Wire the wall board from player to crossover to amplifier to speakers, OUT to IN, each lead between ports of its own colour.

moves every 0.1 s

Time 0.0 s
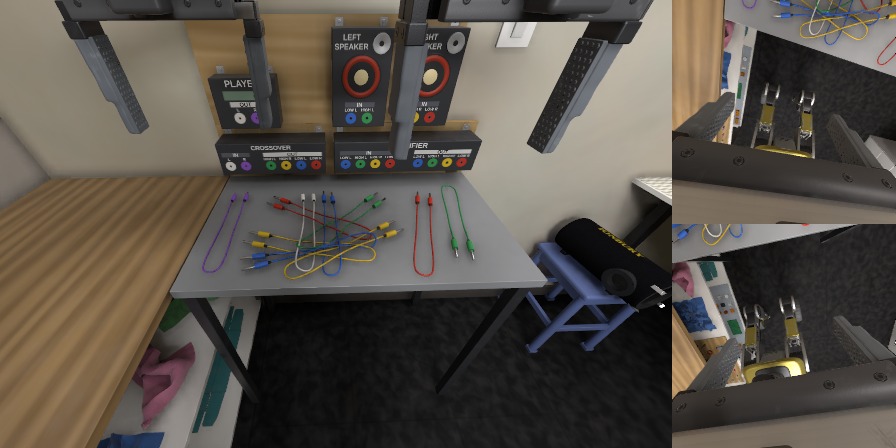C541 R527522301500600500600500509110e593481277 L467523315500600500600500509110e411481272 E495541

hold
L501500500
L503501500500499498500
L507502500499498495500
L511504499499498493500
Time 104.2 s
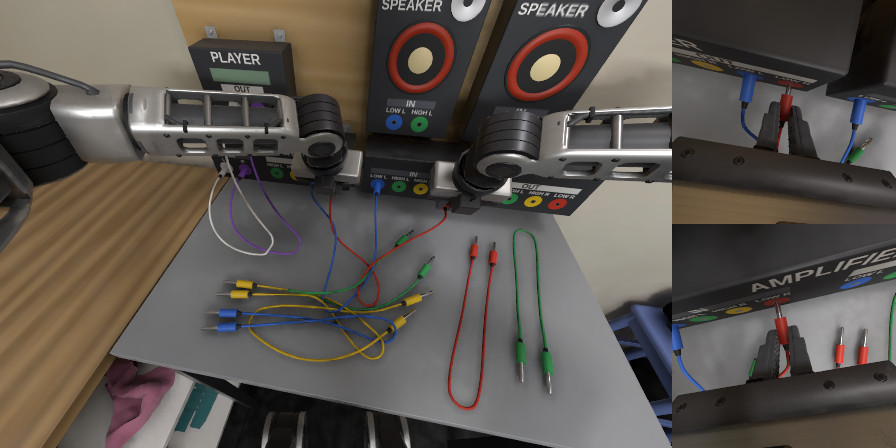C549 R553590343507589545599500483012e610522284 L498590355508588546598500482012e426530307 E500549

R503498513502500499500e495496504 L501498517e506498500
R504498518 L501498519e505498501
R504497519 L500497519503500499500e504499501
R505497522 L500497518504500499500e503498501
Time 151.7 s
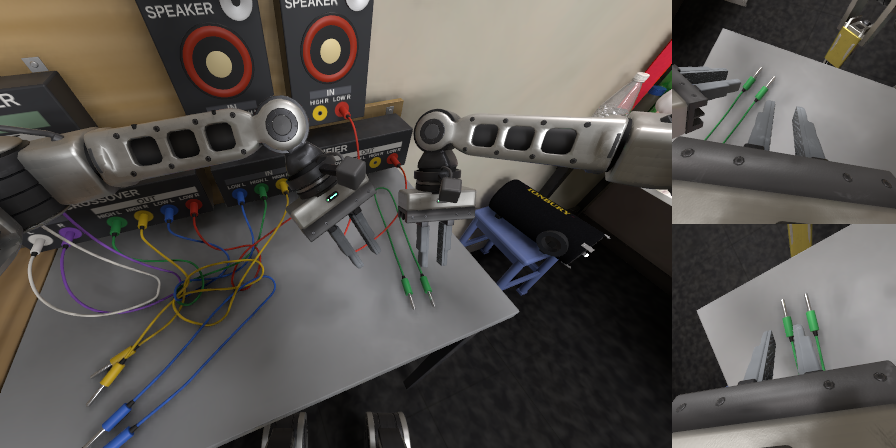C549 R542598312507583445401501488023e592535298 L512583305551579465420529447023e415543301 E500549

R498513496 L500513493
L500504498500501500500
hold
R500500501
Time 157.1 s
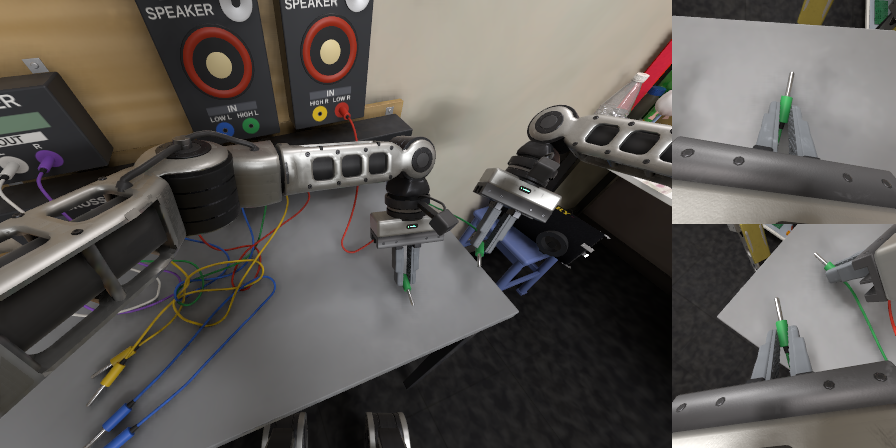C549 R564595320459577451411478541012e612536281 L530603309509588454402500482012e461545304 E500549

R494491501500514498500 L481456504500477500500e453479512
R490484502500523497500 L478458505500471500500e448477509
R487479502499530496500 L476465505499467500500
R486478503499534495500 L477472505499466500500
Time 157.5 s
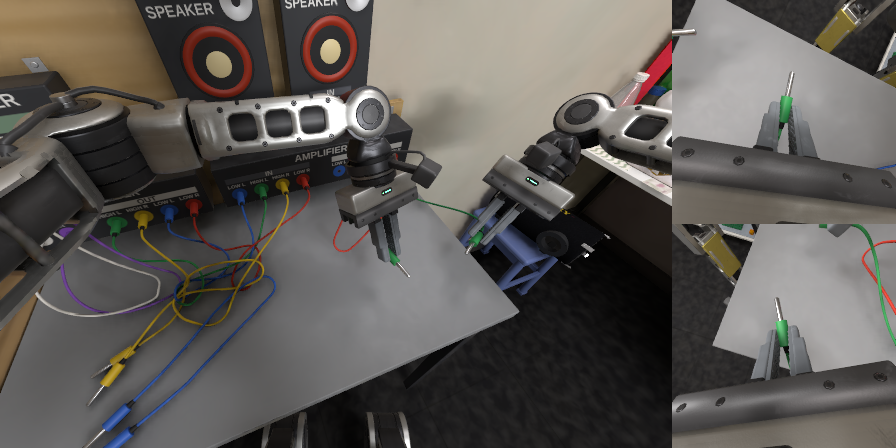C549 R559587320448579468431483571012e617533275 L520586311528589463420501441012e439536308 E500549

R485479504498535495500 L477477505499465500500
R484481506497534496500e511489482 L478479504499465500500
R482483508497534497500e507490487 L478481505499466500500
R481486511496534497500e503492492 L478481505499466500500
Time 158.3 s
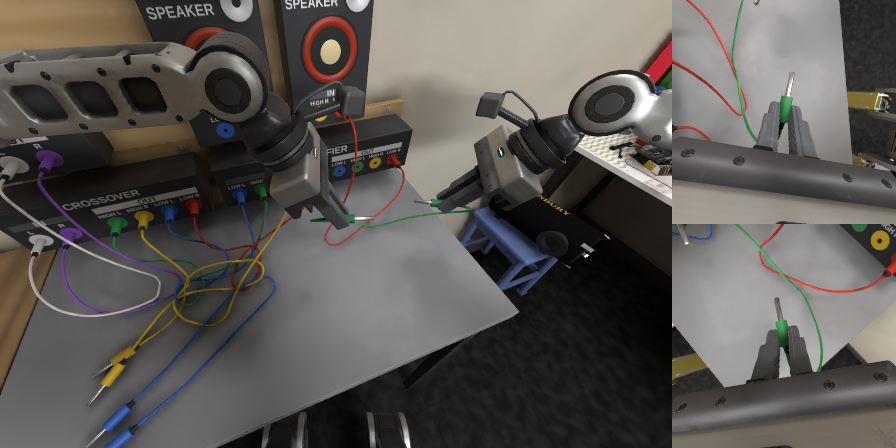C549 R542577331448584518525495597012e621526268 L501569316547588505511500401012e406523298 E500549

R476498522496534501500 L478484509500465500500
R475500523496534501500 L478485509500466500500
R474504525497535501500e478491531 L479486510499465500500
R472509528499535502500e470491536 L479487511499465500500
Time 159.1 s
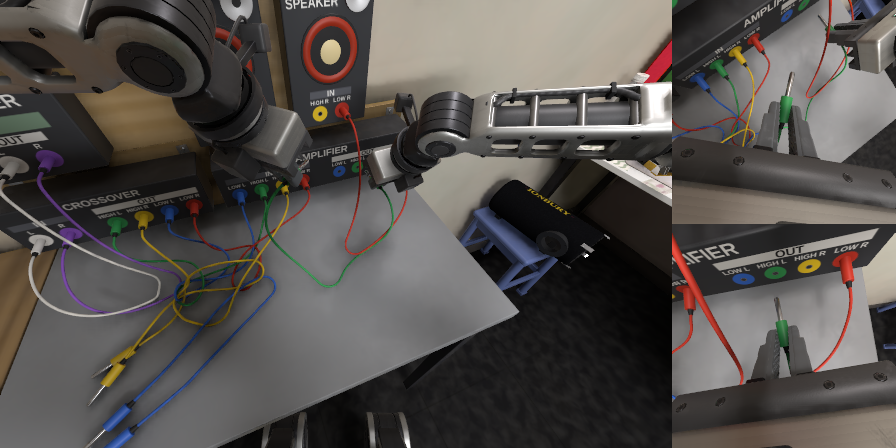C549 R519587355479583551592500538012e596525296 L482558326519588543591500459012e400510291 E500549

R490519520501508501500 L480490517500465500500
R498511511 L479491519500465500500e512487503
L479493522500465500500
L478498530500466500500
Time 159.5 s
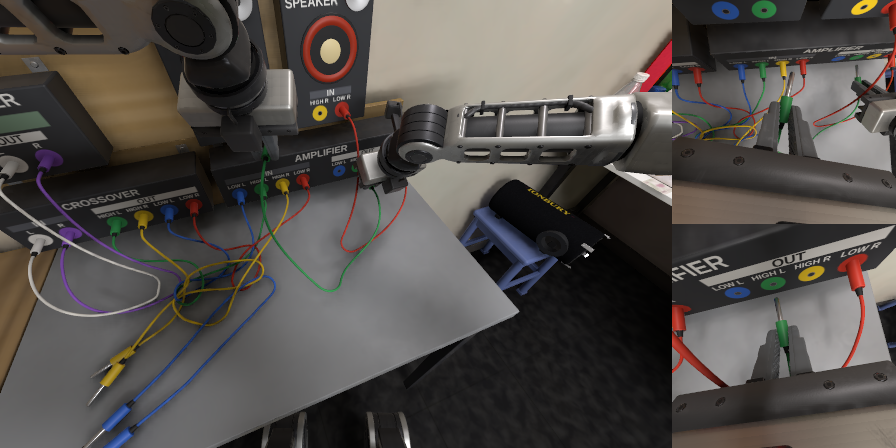C549 R517590359480583553594501534012e591528299 L473554335495588547599500511012e404505293 E500549

L478504537500470501500
L483511532500481500500
L490514522500492500500
L496509510
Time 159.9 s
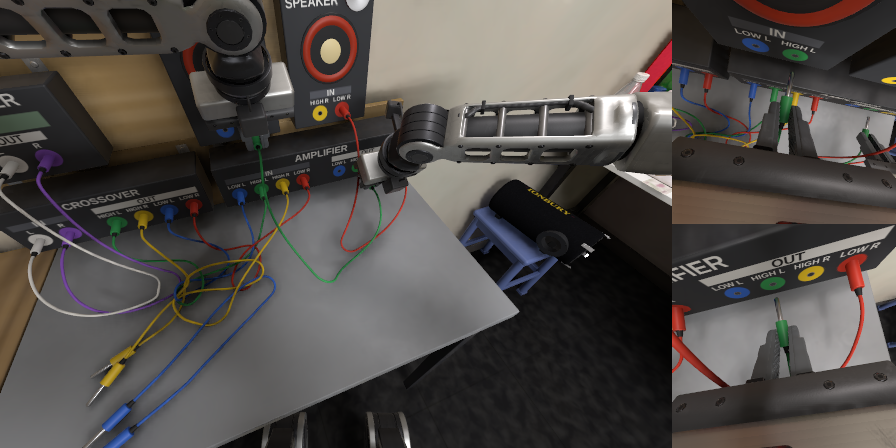C549 R517590359480583553594501534012e591528299 L467559347484589543594500535012e409507296 E500549

hold
L500500500
hold
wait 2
R500500501 L500500500501500500500
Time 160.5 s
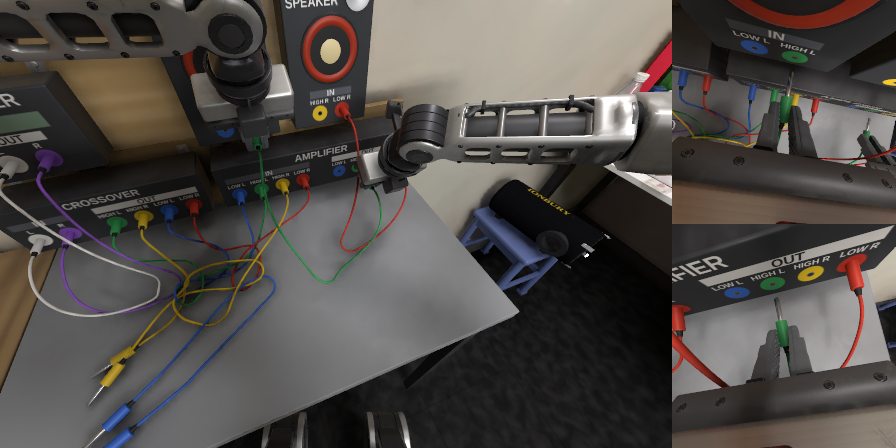C549 R517590359480583553594501534012e591528299 L467559347484588544594500534012e408508296 E500549

R497499505 L499499504
R495499509501499499500 L497499509501499500500
R495499511 L496499511
R496500511500500500500 L496500510e501498500
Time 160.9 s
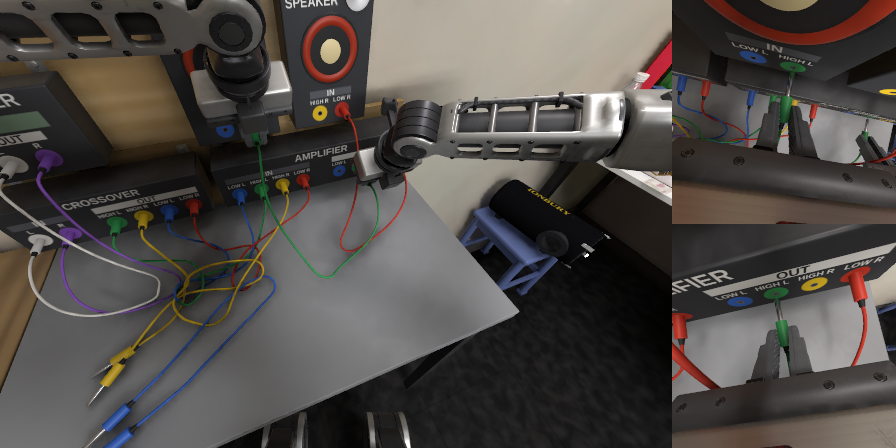C549 R516590362481582553594499535012e589528300 L466558350483588545594500535012e409508297 E500549

R496499510 L497500508
R496499510 L498500506
R496499511 L498500505
R496499512e492499504 L498499505
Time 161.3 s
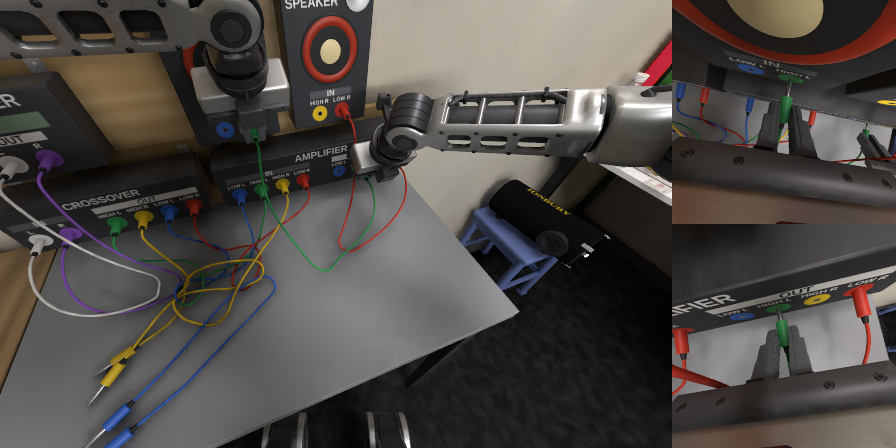C549 R514590367481583552594500535012e586529302 L464559353483588545594500535012e409508297 E500549

R496498514502500501500e491498504 L497499508501500500500
R495498517 L495499513
R495497518 L494499517
R496496516 L493498516502500501500
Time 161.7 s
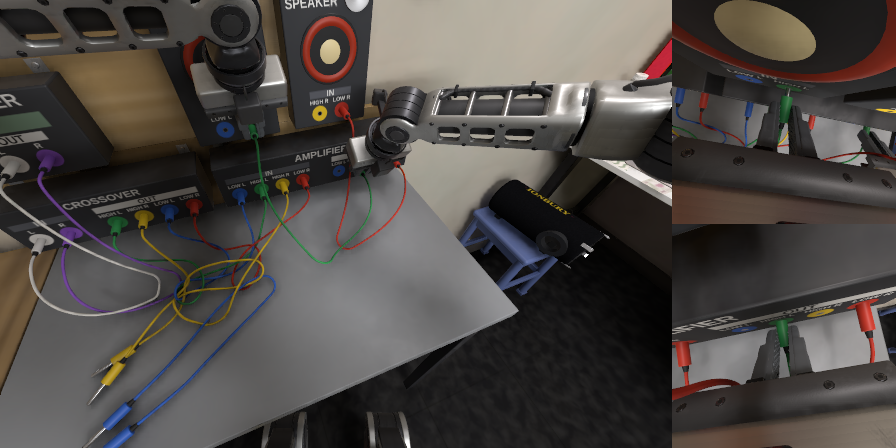C549 R513590371480584551594500535012e582528304 L463558356484588544594500535012e409508298 E500549

R496496518504500501500 L492499520
R496496519 L492499520
L493498516504500501500
L493498517
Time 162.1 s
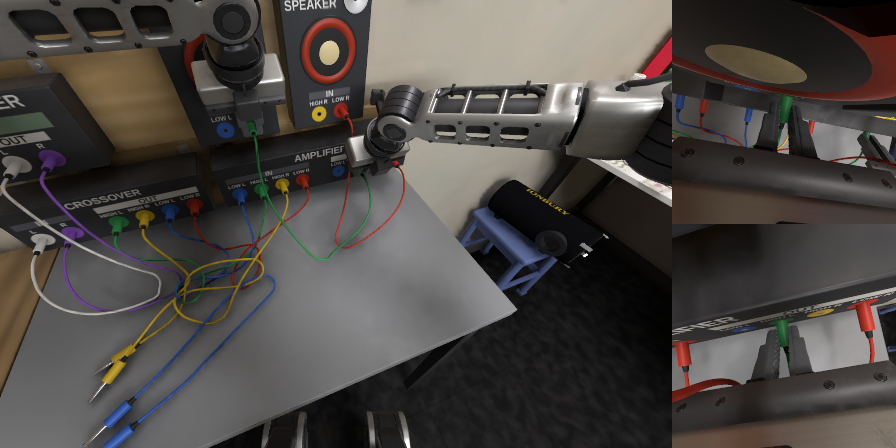C549 R513590371481584550594500535012e581529305 L462559359483588544594501535012e409509299 E500549

hold
L492498518
hold
L492498518
R496496518 L493498517
R498498510505500501500 L496499509504500500500
R500499502504500501500 L500499501503500500500
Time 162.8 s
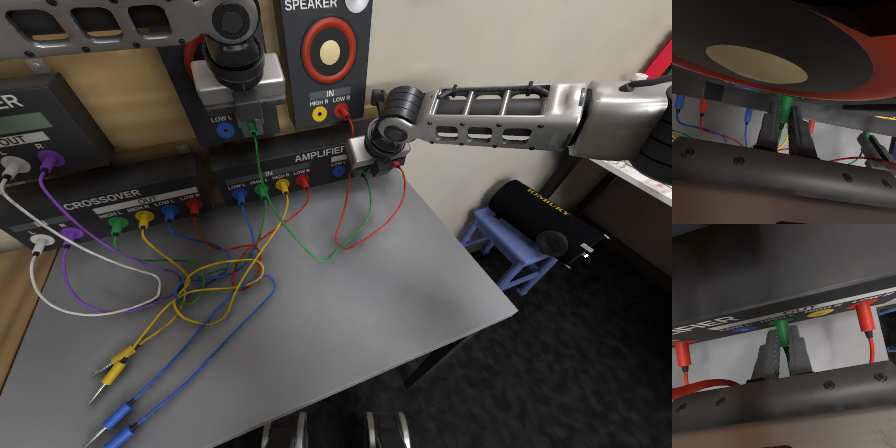C549 R513590370481584551594500535012e582529304 L462558358484588544594500534012e409509298 E500549

R500500500 L500499499502500500500
R500500500501500501511 L500499499501499500511
hold
R500500500501500500500
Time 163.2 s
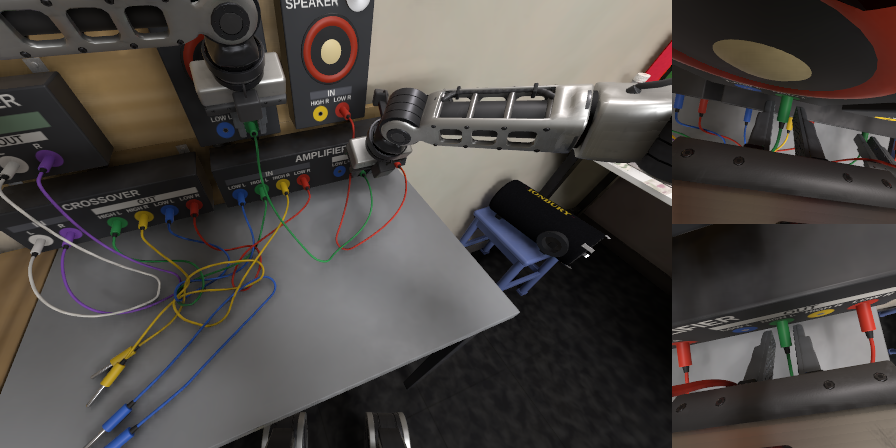C549 R513590370480583552594500535023e583529303 L463558357483588545594500535023e409509297 E500549

hold
R501499499 L501499499
R502491494 L502491495
R504482488 L503482490500501500500e499487495
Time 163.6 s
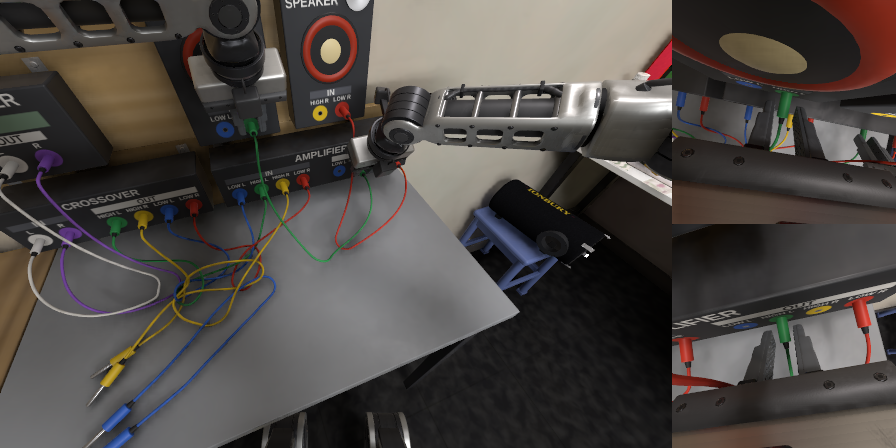C549 R514587368481582553594500535023e584528302 L463556356483588545594500535023e409508297 E500549

R505478487 L502481484500503500500
R506478487 L499485479500506500500
R507470483499499500500e514480491 L494493471500516500500
R509461476499497500500 L489499464500527500500
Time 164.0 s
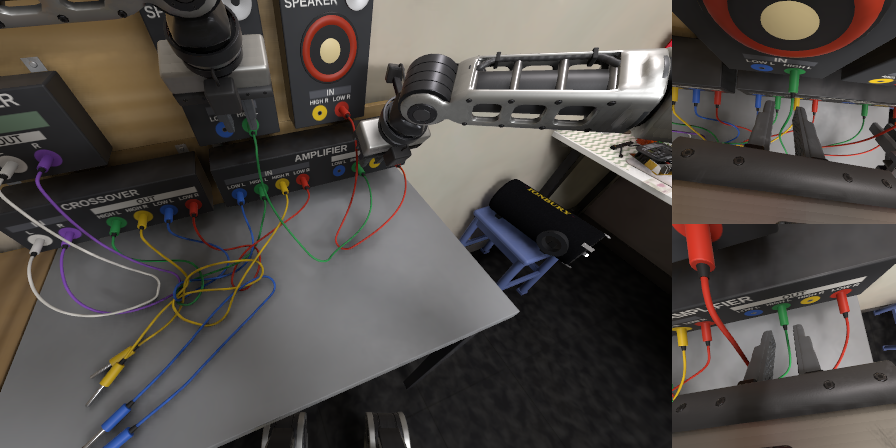C549 R517575361480583553593500536023e590521299 L462550345492588548598500518023e403505292 E500549

R507458470500493500500 L487504466500533500500
R502462466500489500500 L488508472500535500500
R494471462499485499500 L489510477500535500500
R486481457499482499500 L490509479500535500500
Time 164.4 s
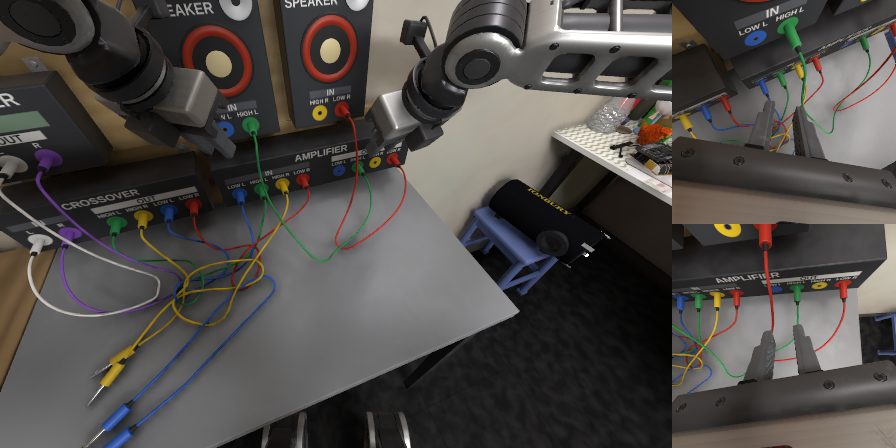C549 R516561345471583548585499552023e599514293 L457554333516587546594500466023e385512277 E500549

R477494456499479500500e505495495 L491509480500535500500e476515468
R472504457499477500500e499498500 L491509481500536500500e481513471
R469510459499475500500 L491508483500536500500e485513475
R468513460499473500500 L491508483500535500500e490511481
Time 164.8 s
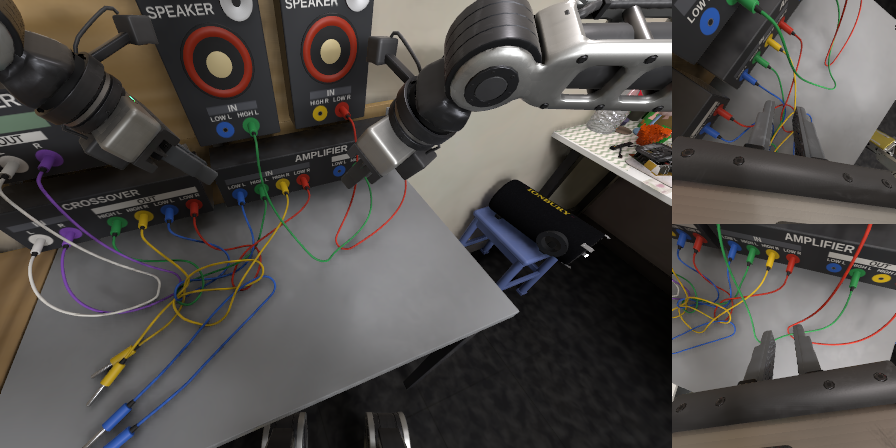C549 R504563327457583534562500579023e599514292 L453557325538587532564500423023e376519265 E500549

R468515461500472500500 L492508484500535500500
R468515461500471500500 L492508483500536501500
R469514461499471500500 L492507483500536501500
R469514461499472500500 L492507484500536500500
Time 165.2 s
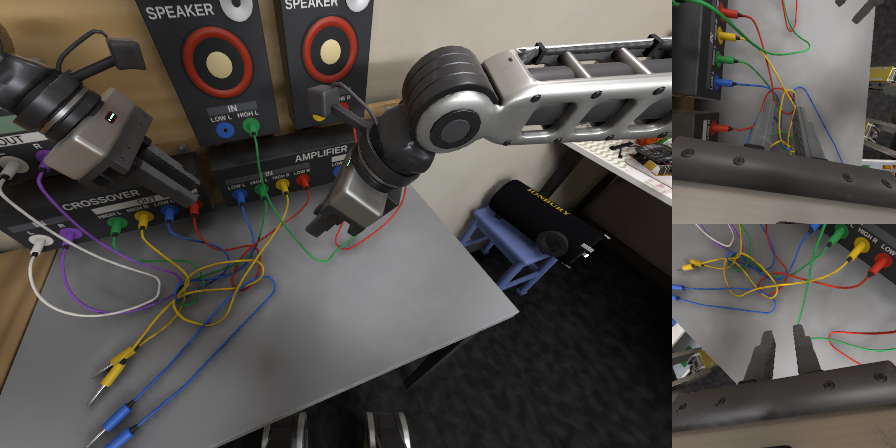C549 R491569310447584513523500597023e593518297 L449561317548587508517500401023e374523261 E500549

R468514461500473500500 L492508484500536500500
R468514461500473500500 L492508483500536501500
R468514461500475501500e467508514 L492508483500535501500
R469514461500477501500 L491508483501535501500e504499509
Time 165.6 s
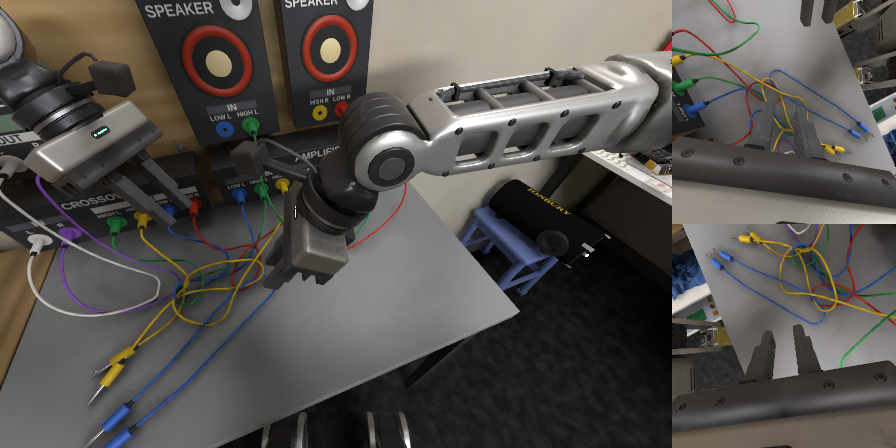C549 R477575292446583492484500599023e580522304 L446564310545588483465500406023e375524264 E500549

R469514461500480500500 L491508482501536500500e504497509
R468514461500482500500 L491507482500536500500
R468515461500486501500 L491509481500535501500
R469514462499490501500 L490509480501535501500
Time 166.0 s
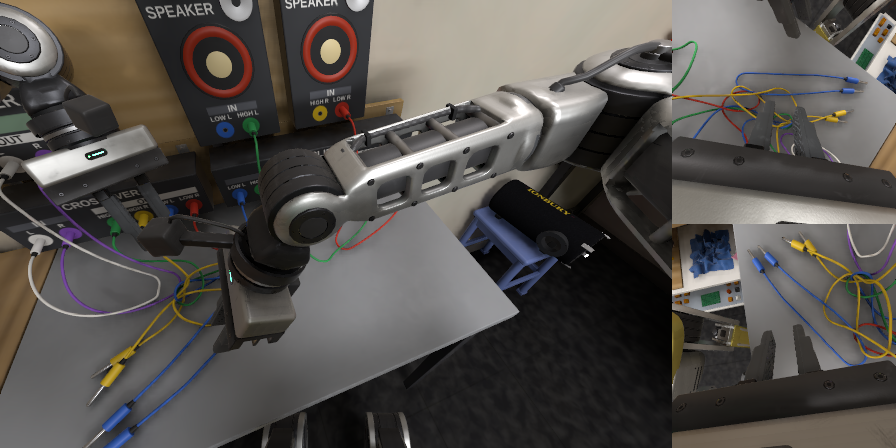C549 R463582275449583478461500592023e562526308 L442568302529588463422500438023e378524268 E500549

R470514461499494500500 L489509478501535500500
R471513462500497500500 L486509476501535500500
R478511469 L481509471501534500500e497501494
R486508478 L478509467500532500500e493499486
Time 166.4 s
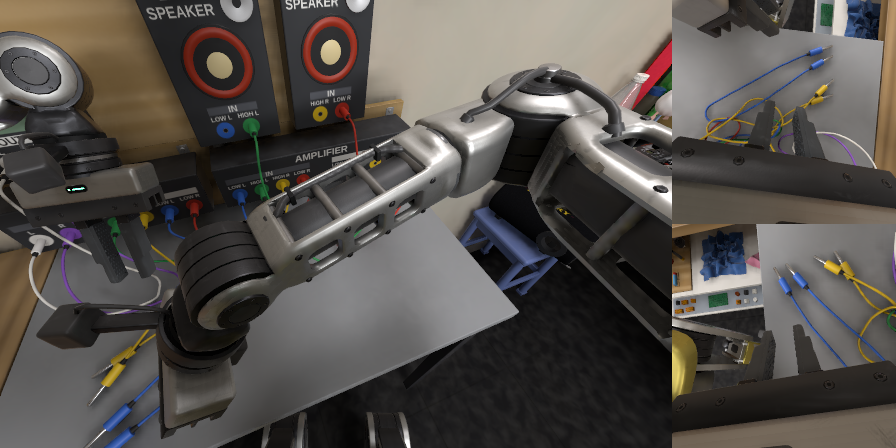C549 R452587261450583476457500590023e544530308 L435572290507589454401500485023e378526268 E500549

R494505489 L479506471500522500500
L483503480500510500500
R500499500 L490501490500503500500
L497500497
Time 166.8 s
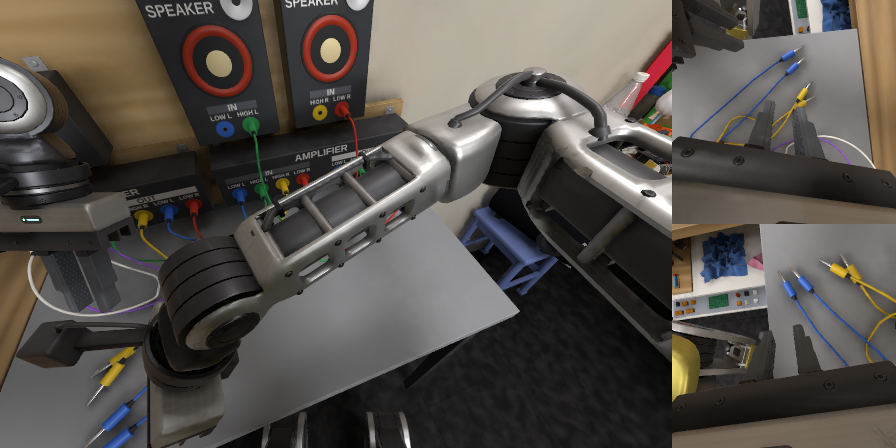C549 R451587259450583476457500590023e541531307 L429573283500589454400500500023e374526261 E500549

hold
hold
B500500501
B500500508
B500500522
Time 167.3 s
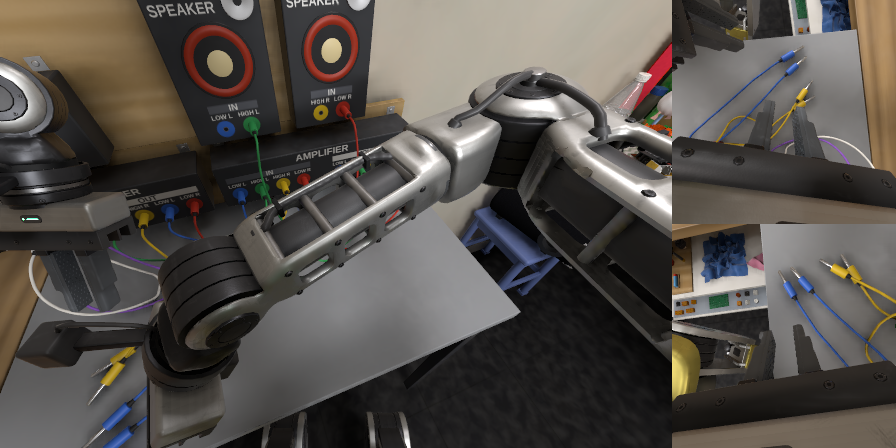C549 R451587259450583476457500590023e540531307 L429573283500589454400500500023e374526261 E500549

B500500539
L499500499 B500500553
R499500499500499500500 B500500562
B500500568
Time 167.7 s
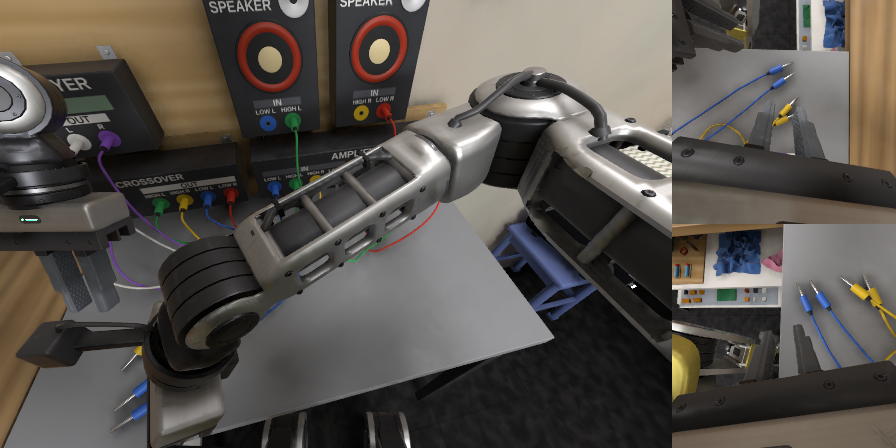C549 R451587259450583475456500590023e540531307 L429573283500589454400500500023e374526261 E500549

B500500570
B500500568
B500500562
L500500500 B500500552
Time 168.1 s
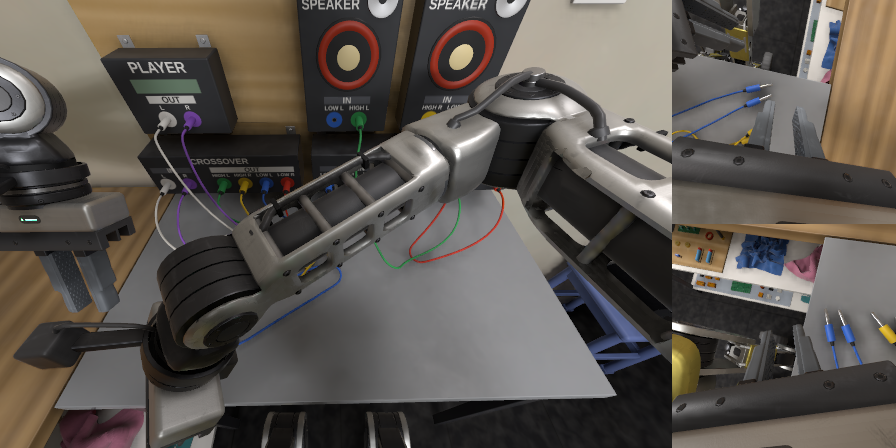C549 R451587259450583475456500590023e540531307 L429573283501589454400500500023e374526261 E500549

B500500539
B500500523
R501500501 B500500508
L501500501
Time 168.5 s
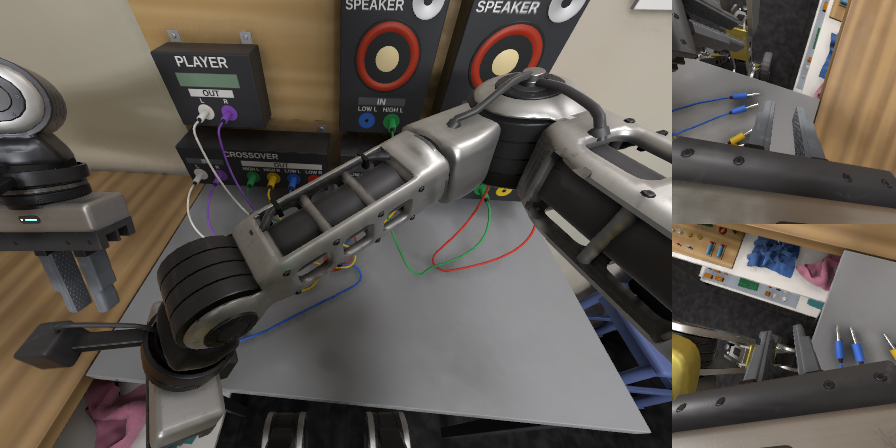C549 R451587259450583475456500590023e541531307 L429573283501589454400500500023e374526261 E500549

hold
hold
hold
R502503507500500501497 L499498507500502500500
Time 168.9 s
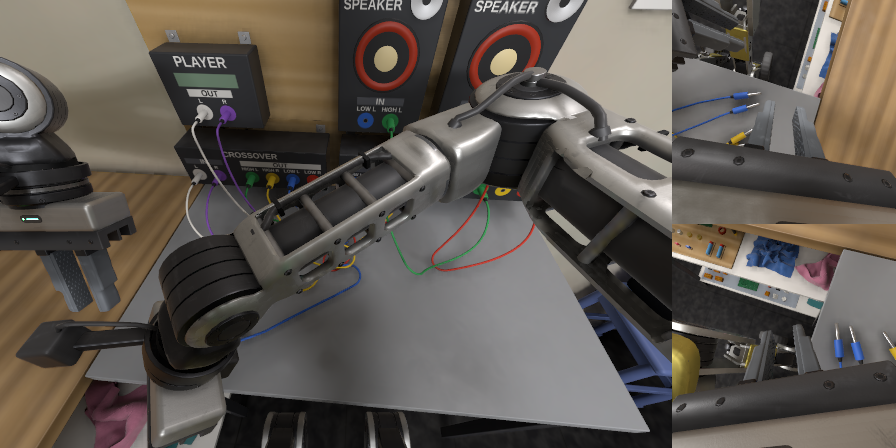C549 R451587259450583475456500590023e541531307 L429573283501589454400500500023e374526261 E500549

R503507515499501502500 L499496516500504500500
R503513525498504504500 L499498523500509500500
R502517532498506505500 L498503526499512500500
R501521535500508501500 L497508523499510501500
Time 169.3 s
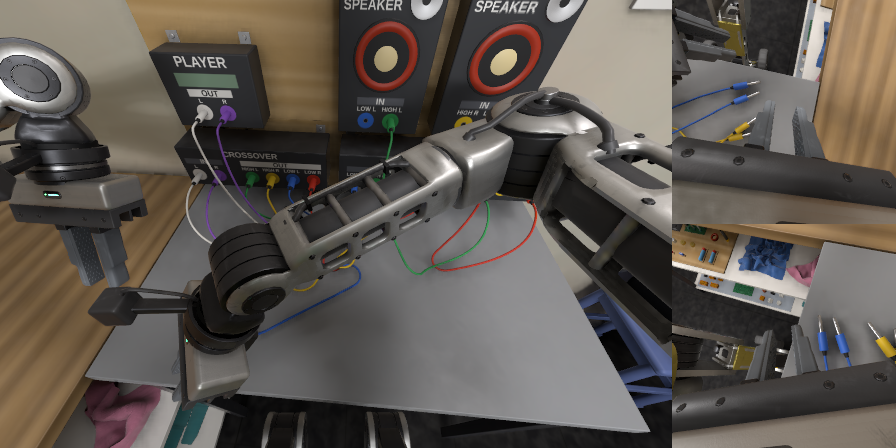C549 R452592269445580476460500592020e548536308 L428572292495588453401501511023e378525269 E500549

R500522533501508497500 L498510516500506501500
R499520524502505496500 L498507508
R500515515501502497500
R500508507
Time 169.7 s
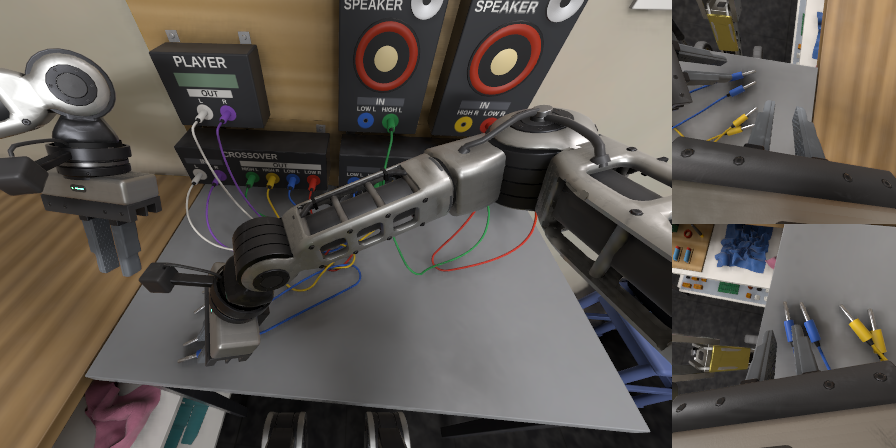C549 R452601280447583482468500595020e549539308 L427575296492588453401500517023e380526272 E500549

R500503502
hold
R500500500
R500501500
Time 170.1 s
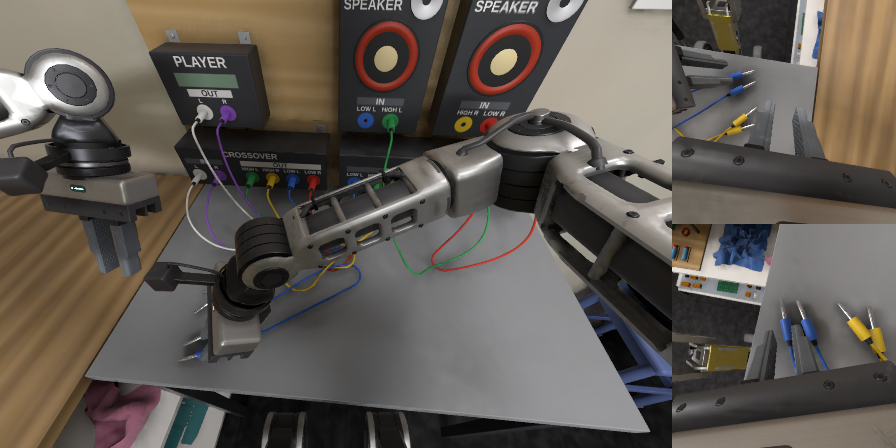C549 R452602280447583482468500595020e549539307 L427575296492588454401500517023e380526272 E500549

R498508500501499500500
R497515499
R497516499e493507498
R498513500
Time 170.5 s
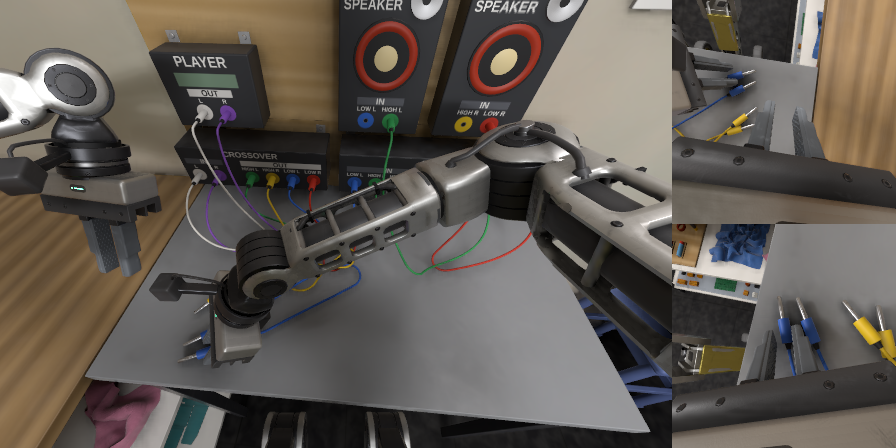C549 R451607280447583482467500594020e547542307 L427575296492588454401500517023e380526272 E500549

R498507500500499500500
hold
R500501500
hold
R501501500500500500480
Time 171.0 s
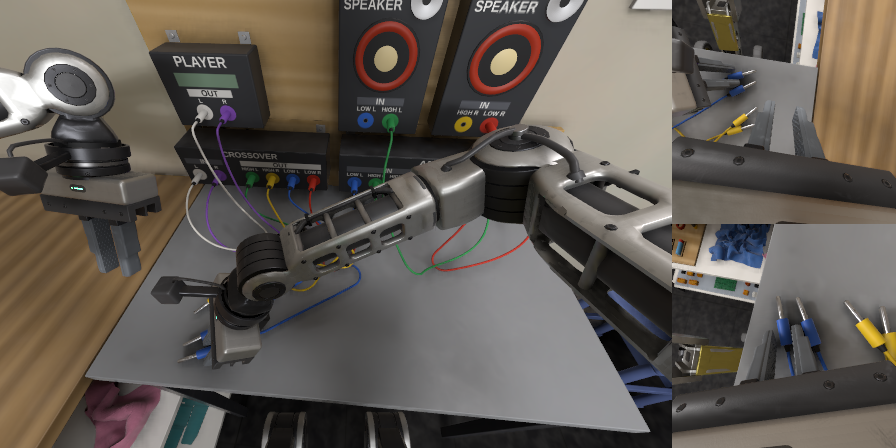C549 R450608280447583481466500594020e547543307 L427575296492588454401500517023e380526272 E500549

hold
R500501501
hold
R501495502 L499497499501502499500
R504486502 L498492498501504499500
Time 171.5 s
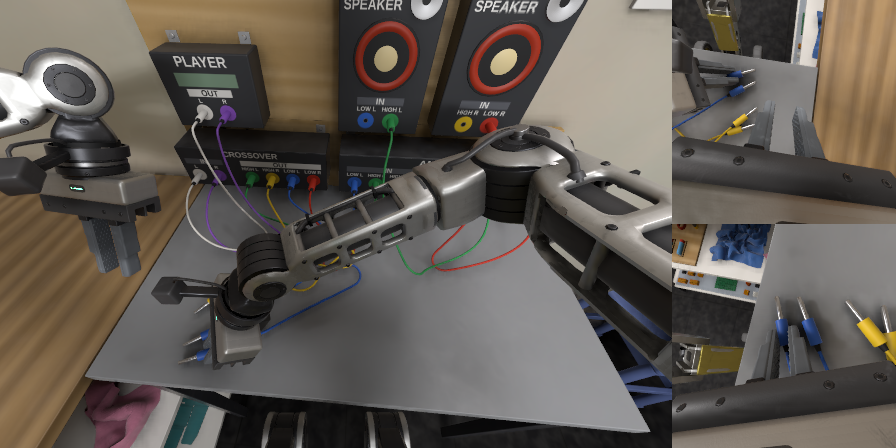C549 R451608280447583481466500594012e547542307 L427574296492589454402500518023e379526272 E500549

R511476505501502499500 L503494495503507499500
R523468510501505499500 L515505491505512498500
R534467514500509498500 L522513490506517498500
R539471516500512497500e539473500 L522514492505518497500e509499512
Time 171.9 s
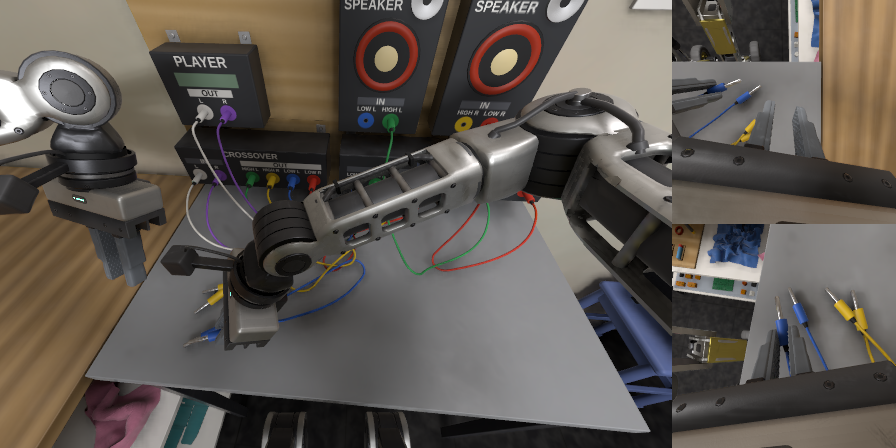C549 R460595284447584486473499596012e557534308 L432576293486591462406500534023e380526273 E500549

R540477517501515495500e537473497 L519514494504518497500e509499513
R540481518501516495500e536477494 L517515494503519498500e509504515
R541483518500517495500 L515516494501519499500e512507516
R541485518499517495500 L514516496499519500500
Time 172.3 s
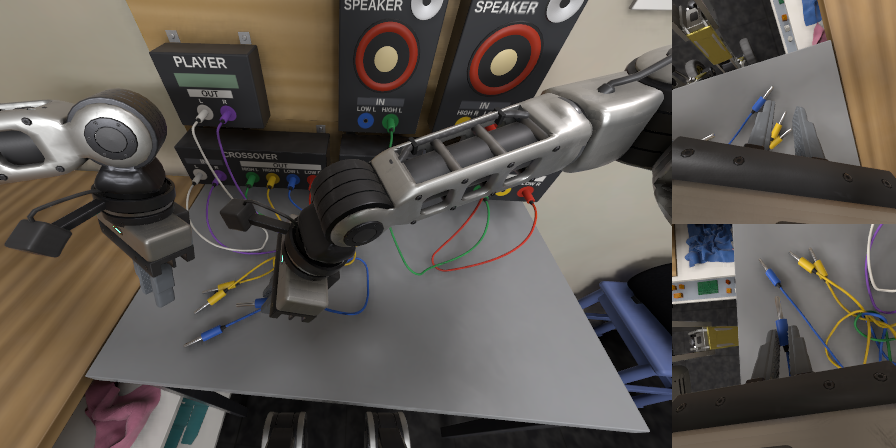C549 R478586292451587499497499600012e574524306 L440582290480593471420501559023e385527279 E500549

R542485518499517495500 L513518496498519502500
R544484519500516495500 L513520497498518503500
R545484519500513496500 L513522497497518504500e525506524
R545485520499510497500 L514526497497518505500e529502526
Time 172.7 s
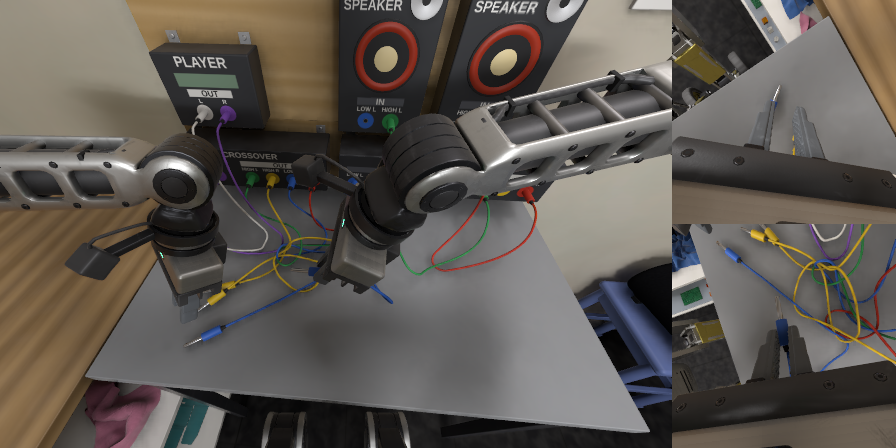C549 R497579300458590509520499598012e591518298 L446591289468591474439501579023e394531289 E500549

R539486518499506498500 L513527498498515505500e528504523
R529489513 L510525499498509503500e522511515
R517494508 L506518499499504501500
R507498503 L503508500
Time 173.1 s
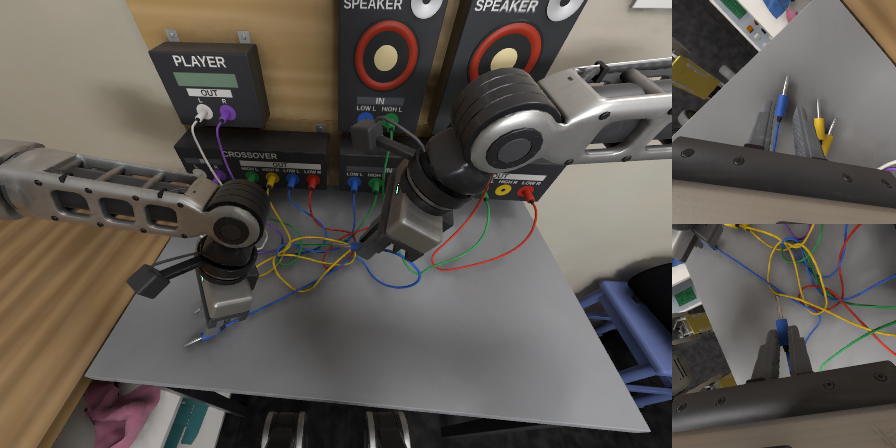C549 R510575305460591511525500597012e603516290 L450601288459588477452500588023e403534296 E500549

hold
R500500500 L500500500500500500500
L500500500
L499505500
